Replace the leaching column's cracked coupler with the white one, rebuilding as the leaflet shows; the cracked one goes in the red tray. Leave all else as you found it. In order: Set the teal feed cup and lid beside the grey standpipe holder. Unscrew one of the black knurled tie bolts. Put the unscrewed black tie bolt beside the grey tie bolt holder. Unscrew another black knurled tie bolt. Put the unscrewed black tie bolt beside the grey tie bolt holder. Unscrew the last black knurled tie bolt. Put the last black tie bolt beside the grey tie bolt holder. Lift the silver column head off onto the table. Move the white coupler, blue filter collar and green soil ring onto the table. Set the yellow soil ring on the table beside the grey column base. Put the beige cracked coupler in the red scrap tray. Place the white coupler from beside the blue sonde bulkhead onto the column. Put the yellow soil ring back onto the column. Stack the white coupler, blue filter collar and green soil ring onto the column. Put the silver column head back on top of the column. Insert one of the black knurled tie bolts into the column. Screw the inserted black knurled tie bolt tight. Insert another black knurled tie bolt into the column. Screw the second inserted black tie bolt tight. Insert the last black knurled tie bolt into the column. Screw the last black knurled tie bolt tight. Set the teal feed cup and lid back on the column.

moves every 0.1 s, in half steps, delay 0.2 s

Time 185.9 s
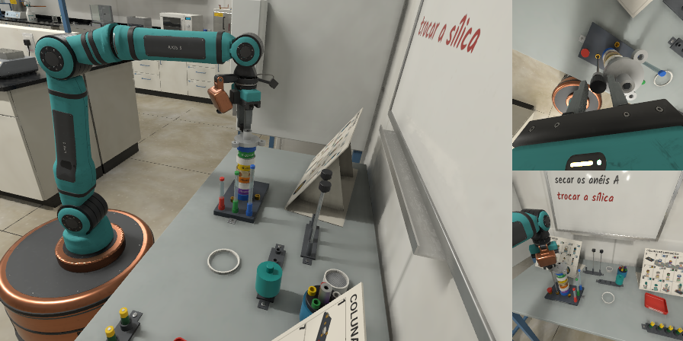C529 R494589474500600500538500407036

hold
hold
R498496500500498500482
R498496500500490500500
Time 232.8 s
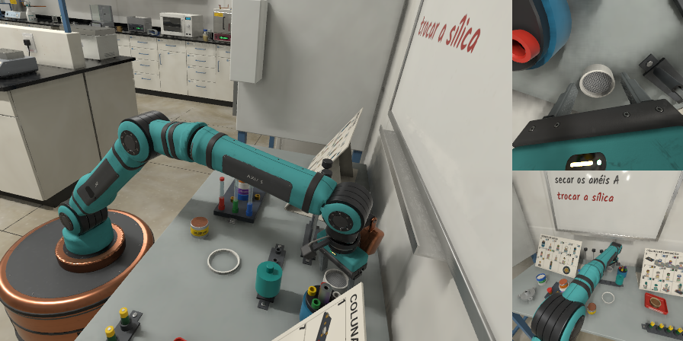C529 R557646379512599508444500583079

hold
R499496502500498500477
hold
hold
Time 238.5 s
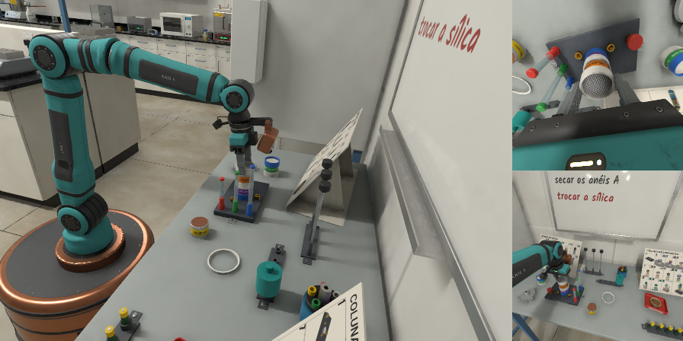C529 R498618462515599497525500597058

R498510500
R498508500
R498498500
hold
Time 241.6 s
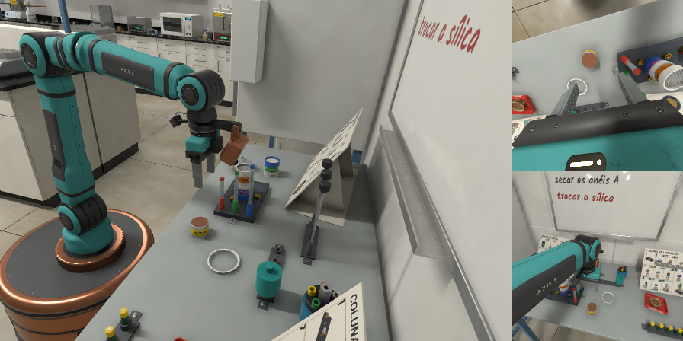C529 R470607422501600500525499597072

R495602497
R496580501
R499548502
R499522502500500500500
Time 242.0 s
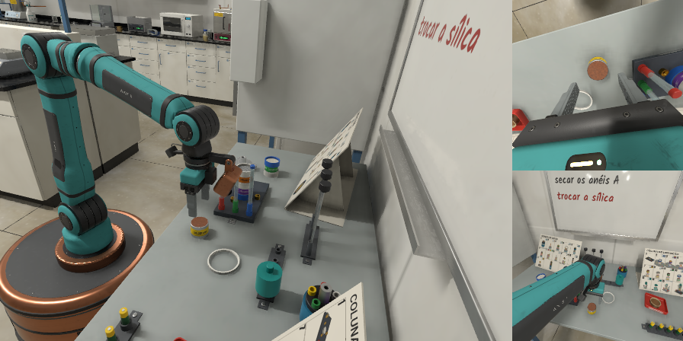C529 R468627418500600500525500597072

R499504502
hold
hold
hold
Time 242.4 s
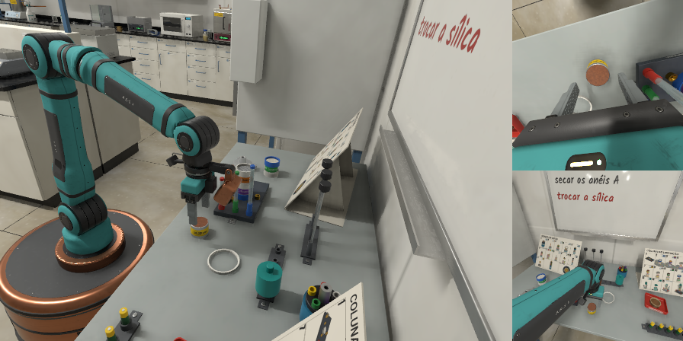C529 R468631418500600500525500597072

R499514502
R499532502
R499548502
R499552502
R499548502
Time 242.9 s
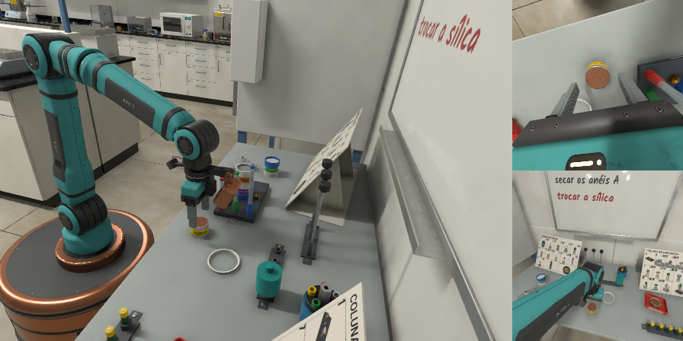C529 R468635418500600500525500597072

R499540502
R498524501
hold
hold
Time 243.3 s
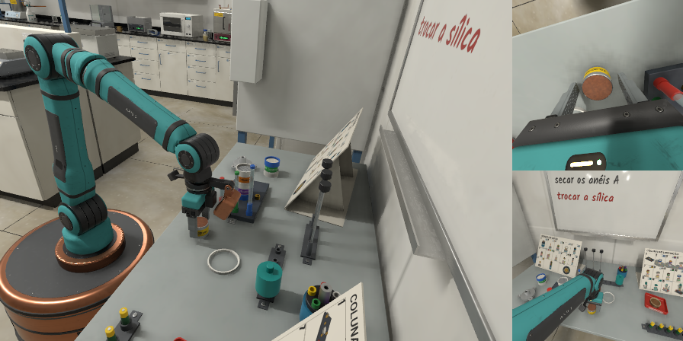C529 R468644419500600500525500597072

hold
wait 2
R499498502500500500473
hold
hold
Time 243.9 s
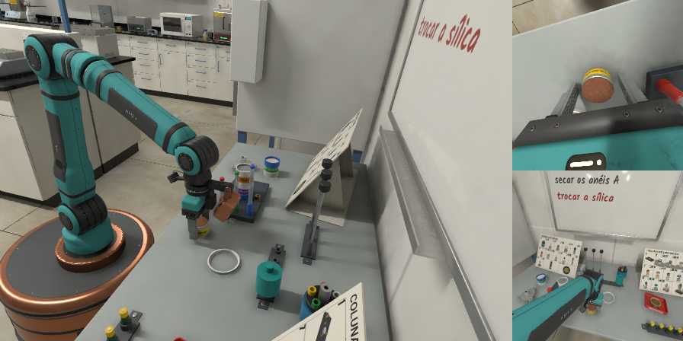C529 R468645418500600500525500597072

hold
R498482501
R498454501500500500495
R498420501
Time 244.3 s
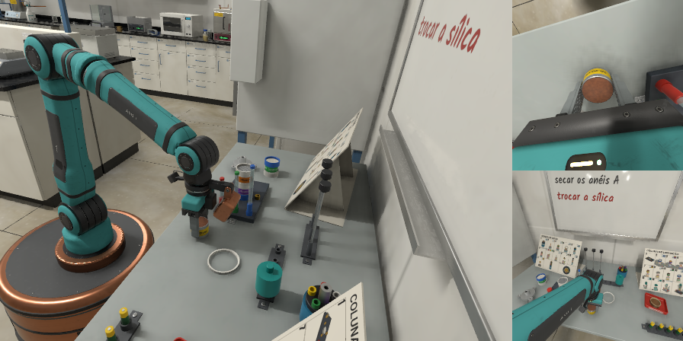C529 R468645419500600500525500597050

R499392502
R499378502
R499370502
R500370500
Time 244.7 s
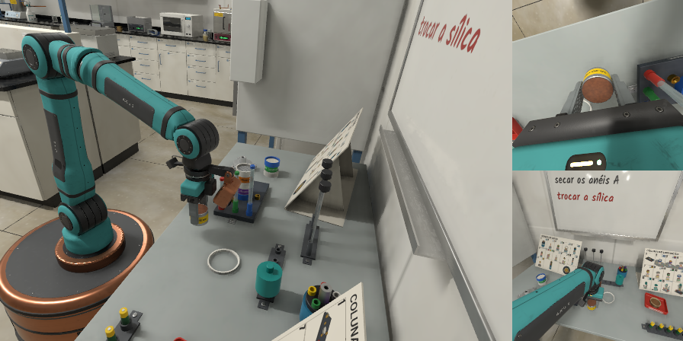C529 R468631418500600500525500597050

R500370500
R505378511
R516386529
R533410555
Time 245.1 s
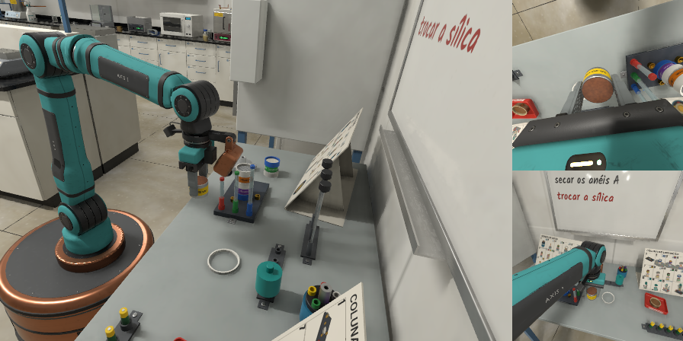C529 R468608418500600500525500597050

R552442579
R565472597
R569488606
R570492608
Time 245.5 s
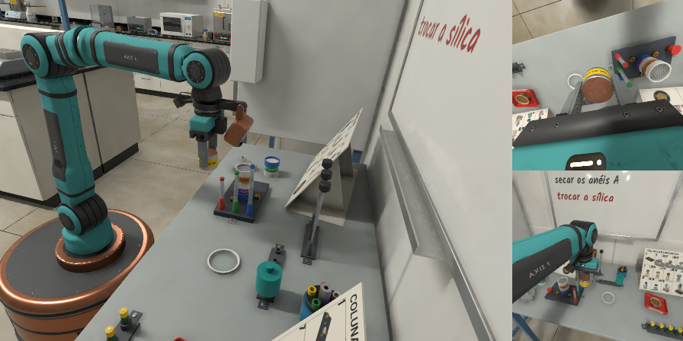C529 R474593428500600500525500597050

R568494608
R569500606
R567510605
R556534589
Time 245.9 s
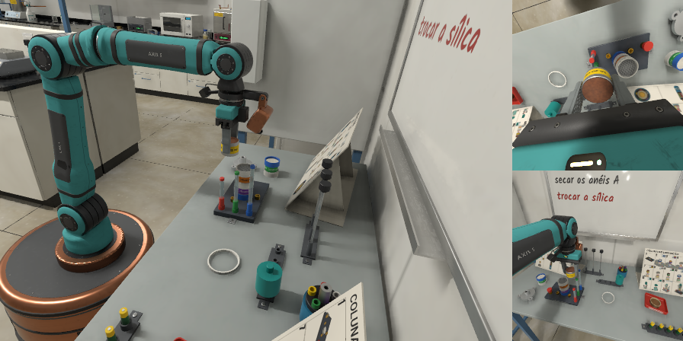C529 R487592447500600500525500597050

R539570560
R521590532
R507584513
R499558504
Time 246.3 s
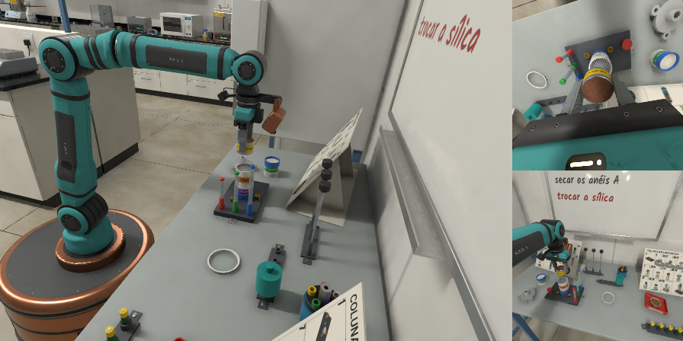C529 R497600462500600500525500597050

hold
hold
hold
R498498501
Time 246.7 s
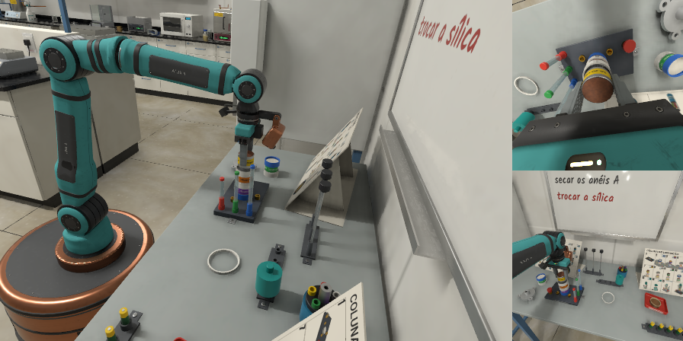C529 R497611463500600500525500597050

R500502500
R500506500
R498508501
R498508499
R498506499
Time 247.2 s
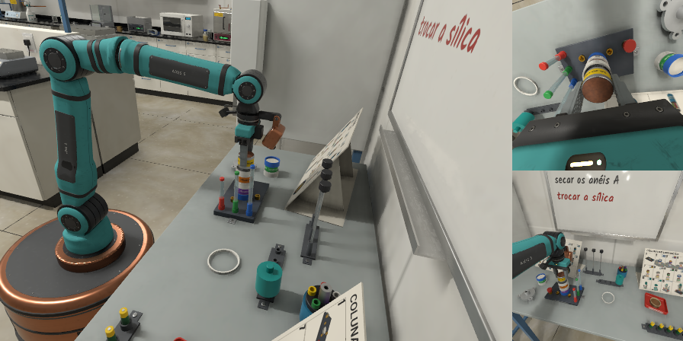C529 R497611463500600500525500597050

R498508501
R498508501
R498508501
R498508501
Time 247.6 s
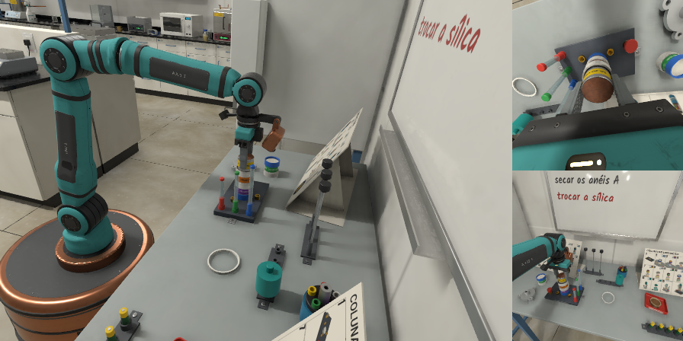C529 R497613462500600500525500597050

R498508501
hold
R498496501
hold
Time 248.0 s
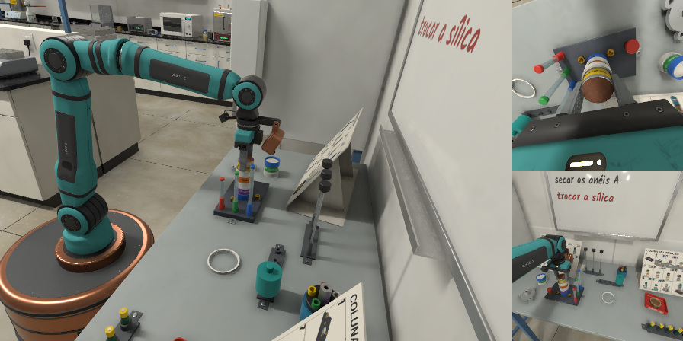C529 R497615462500600500525500597050

hold
hold
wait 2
R498498501500500500523
hold
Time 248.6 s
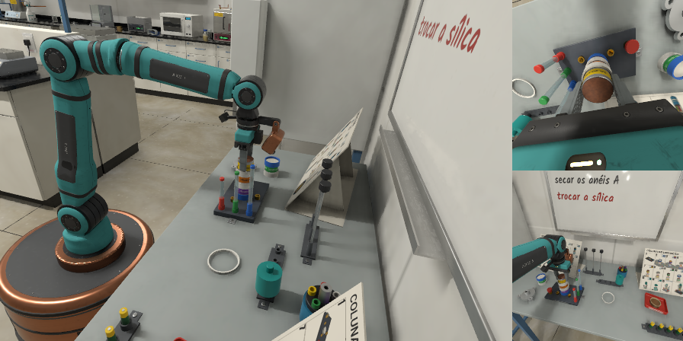C529 R497615462500600500525500597050

hold
hold
R498488501
R498462501
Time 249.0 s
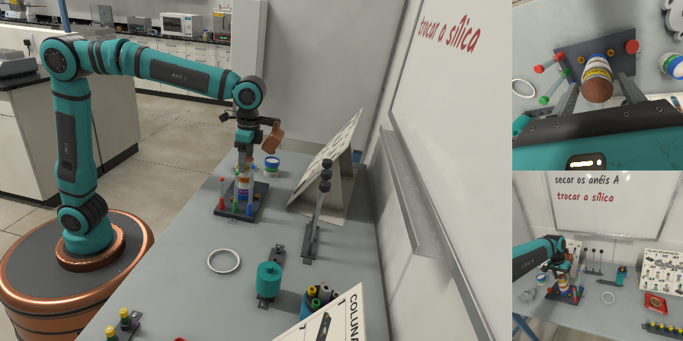C529 R497615462500600500525500597073

R502434506
R509410520
R519414542500498500500
R535442569500496500500
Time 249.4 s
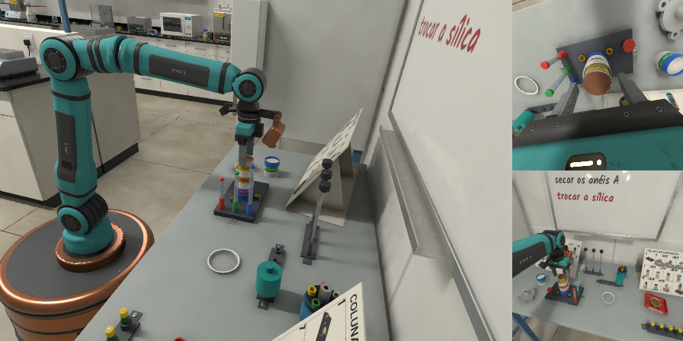C529 R498608463500600500525500597073

R546480591500494500503
R553512602500494500500
R551530603500494500503
R549546597500494500500
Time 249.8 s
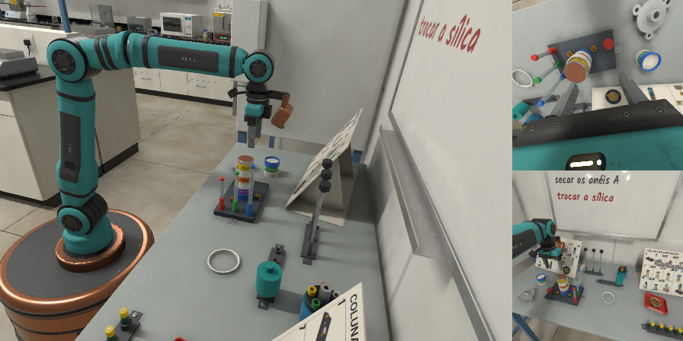C529 R504599475500600500523500597076

R547558594502494500500
R545570587502494500500
R541574582
R539576578500496500500
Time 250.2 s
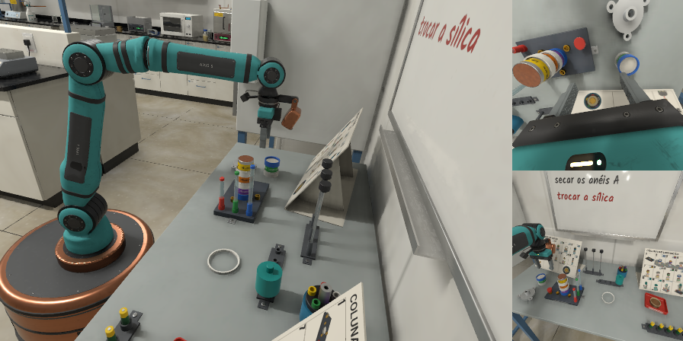C529 R514608493500600500519500598077

R536572573502496498503
R529558558502496498500
R519540539
R507518519
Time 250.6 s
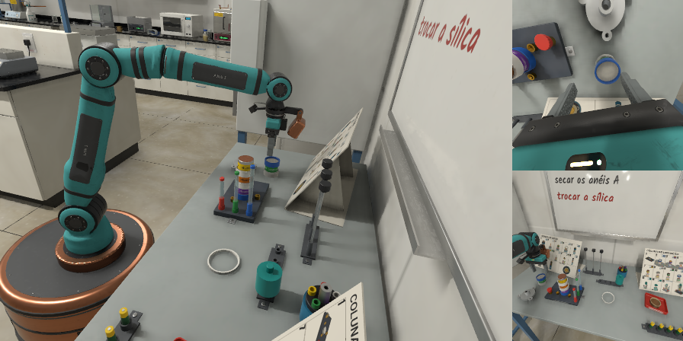C529 R521622507500600500516500599080

hold
R498498498500500500500
hold
hold
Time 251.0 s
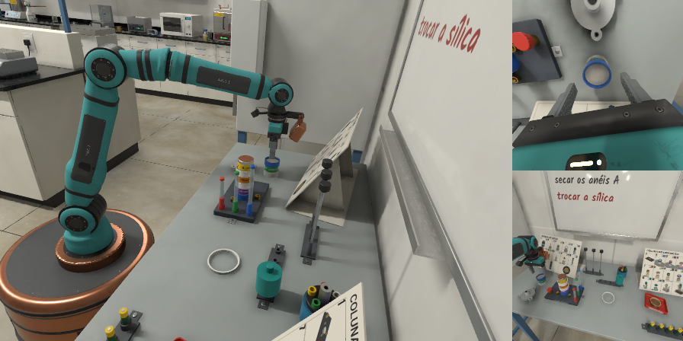C529 R523625511500600500516500599080

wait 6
R497518496
R497538496
R497556496
R498560498
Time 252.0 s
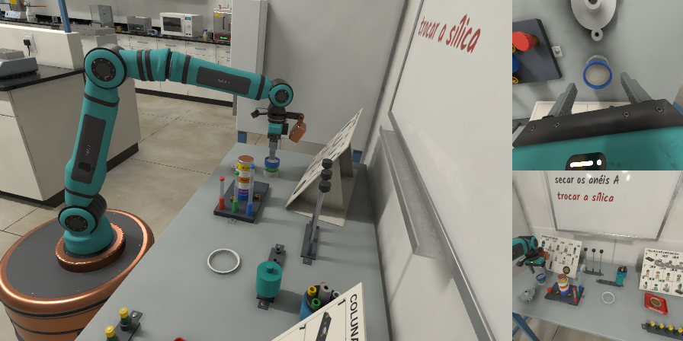C529 R523627510500600500516500599080

R498562498
R498562498
R498556498
R498548498
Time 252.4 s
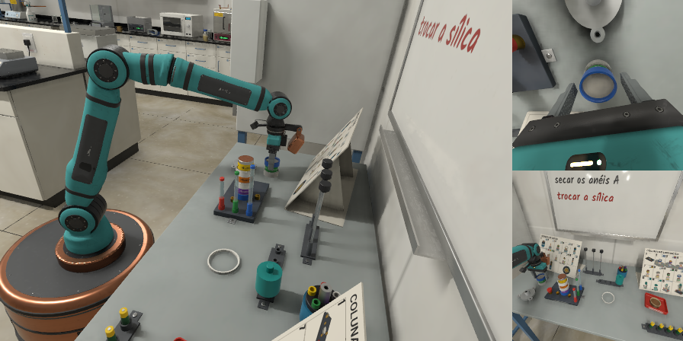C529 R523639510500600500516500599080

R498528500
hold
hold
hold
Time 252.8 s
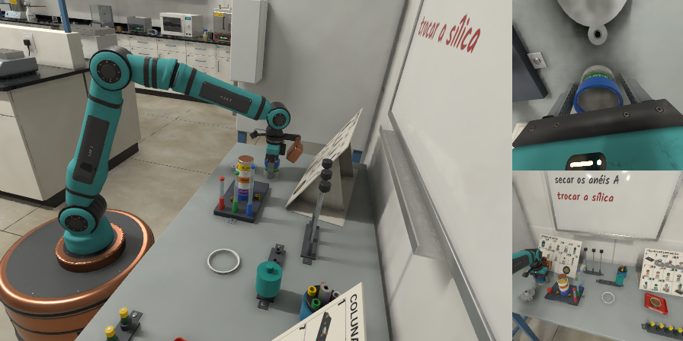C529 R523647510500600500516500599080

R498498498500500500474
hold
hold
hold
R498492498
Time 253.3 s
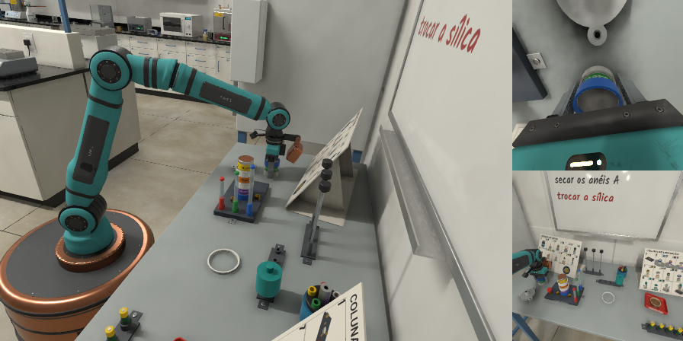C529 R523647510500600500516500599059

R498468498502500500494
R498438498
R495406493
R492388485
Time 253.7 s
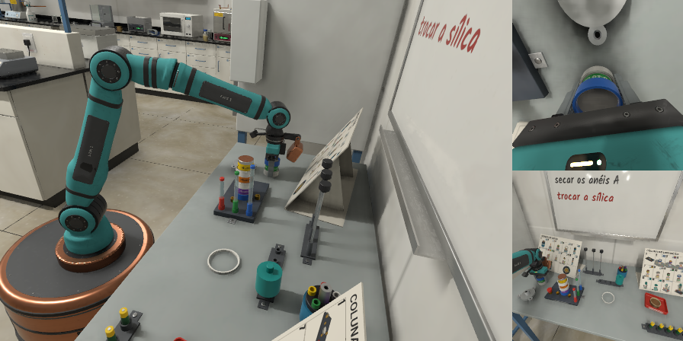C529 R523644510500600500516500599059

R482382466
R474388451500502500500
R464398437498504500500
R458404428498506500500
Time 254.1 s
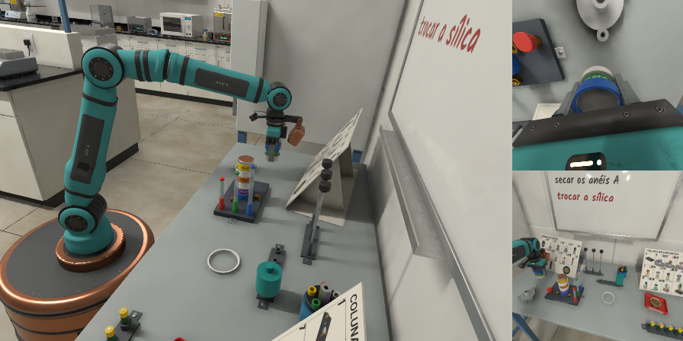C529 R521626507500600500516500599059

R456410420
R454416415500506500500
R453426411
R449434408500506500500
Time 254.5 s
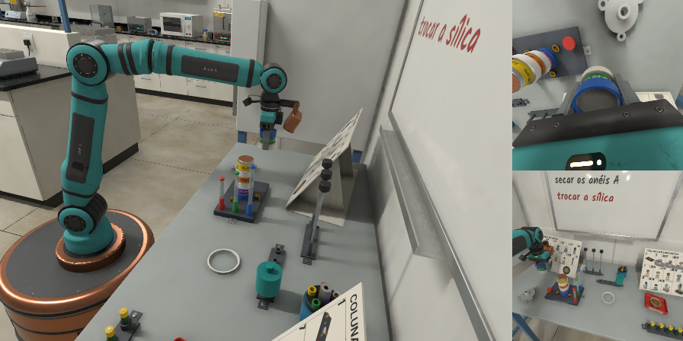C529 R514609494500600500519500598059

R445448401500506500500
R443464397498506500500
R444488398498506502500
R449510407499506502500
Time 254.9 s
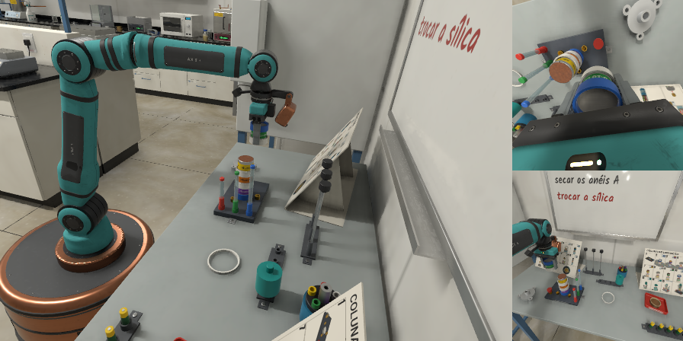C529 R505599477501600501522499597059

R465532439
R482544471
R494536493
hold
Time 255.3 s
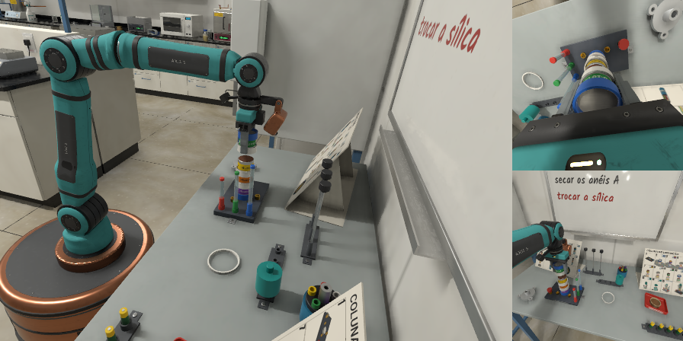C529 R497601462500600500525500597059

hold
hold
hold
hold
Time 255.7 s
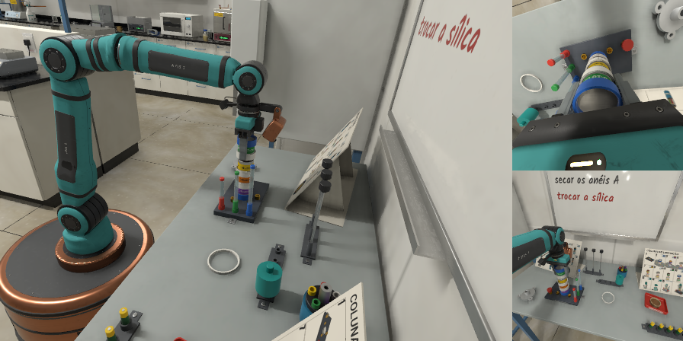C529 R497605462500600500525500597059

hold
R499496502
hold
hold
R499498502
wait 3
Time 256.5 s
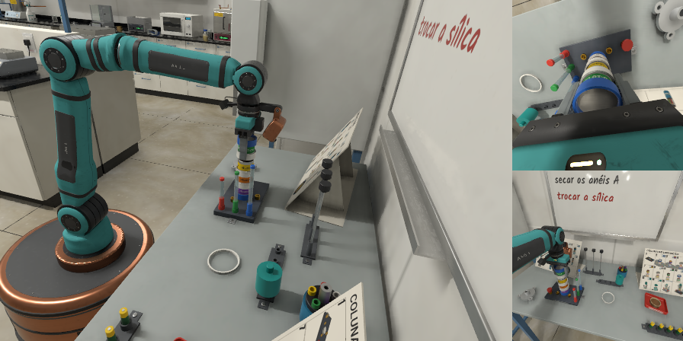C529 R497605462500600500525500597059

R498498499
R498502499
R498506499
R498508501
R498510501
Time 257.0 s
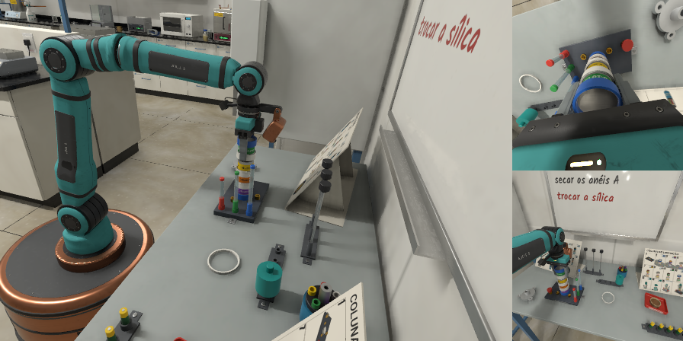C529 R497606462500600500525500597059

R498510501
R498510501
R498510501
R498508501
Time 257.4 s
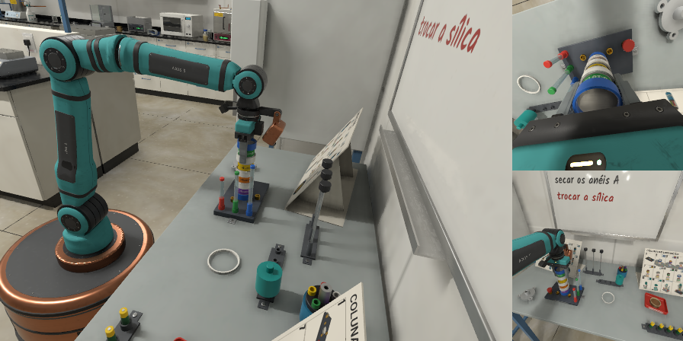C529 R497608462500600500525500597059

hold
R498496501
hold
hold
hold
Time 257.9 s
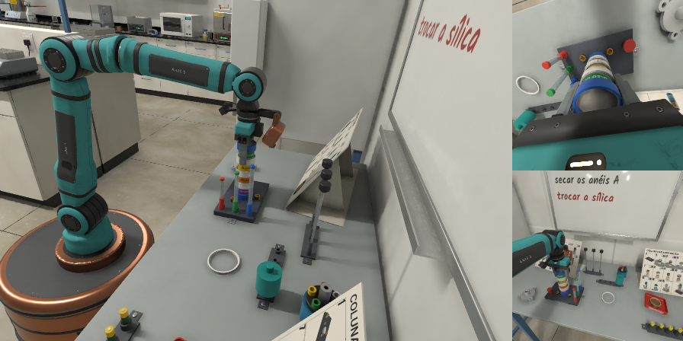C529 R497609462500600500525500597059

hold
hold
R498498501500500500521
hold
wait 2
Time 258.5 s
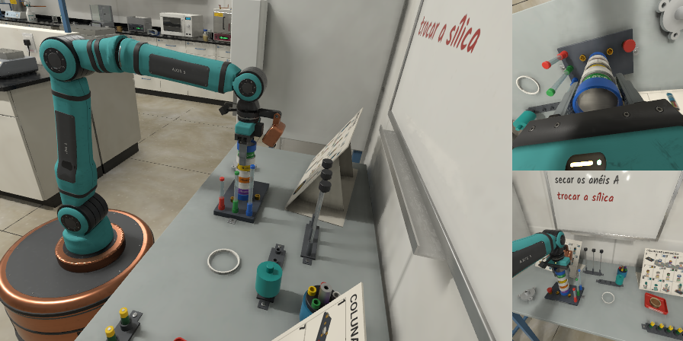C529 R497609462500600500525500597076

R498490501
R498464501
R498434501
R498404501
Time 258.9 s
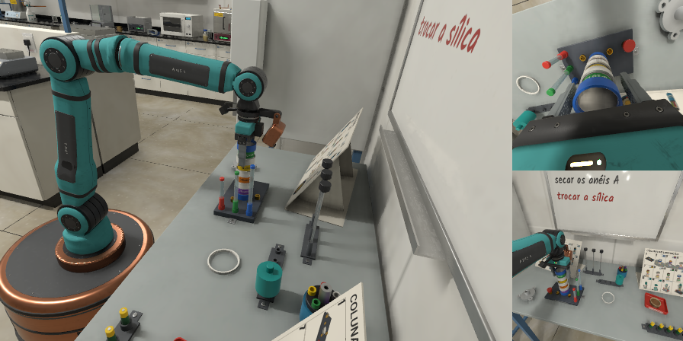C529 R497608462500600500525500597080

R497390511499500498496
R497396536
R494418566500500500489
R494458595
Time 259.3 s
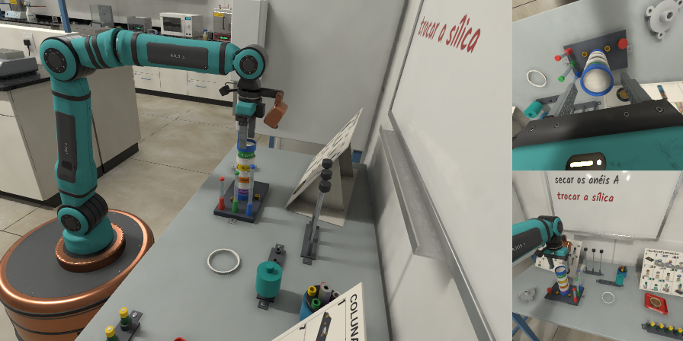C529 R497592463500600500525500597076

R492494612500500500494
R491528616
R492548610502500499496
R493568599
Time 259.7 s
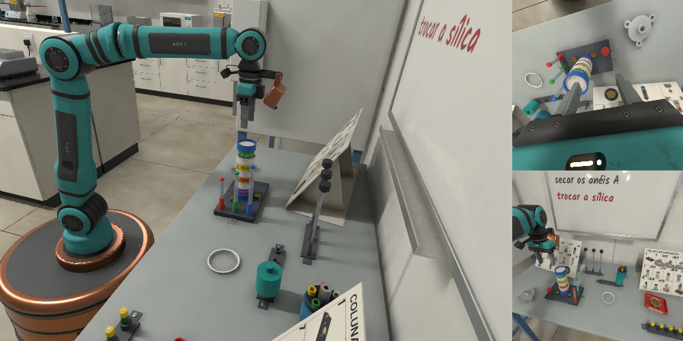C529 R496586480500600499525501597063

R493582591502500501496
R495590582
R495596576502500499496
R494598572
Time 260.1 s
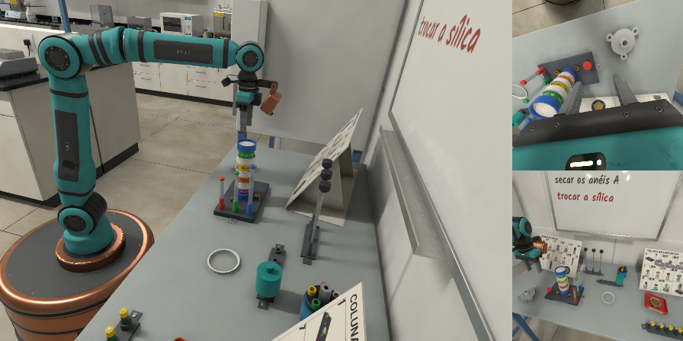C529 R495598498500600500525500597055

R494598570499500498497
R494596570
R494590564
R495574553502500499500
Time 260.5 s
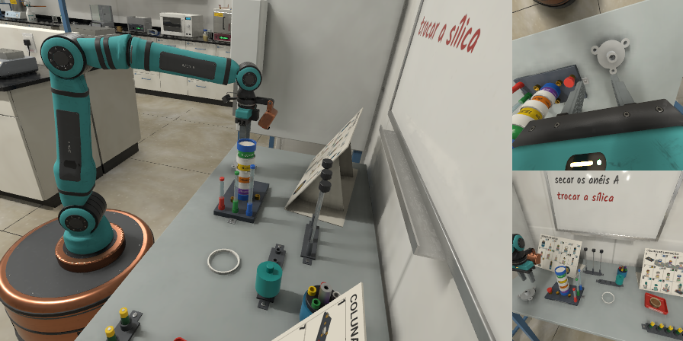C529 R495616511500600499525501597048

R495550536
R497524519
R497508505502500499497
R498498501502500499497
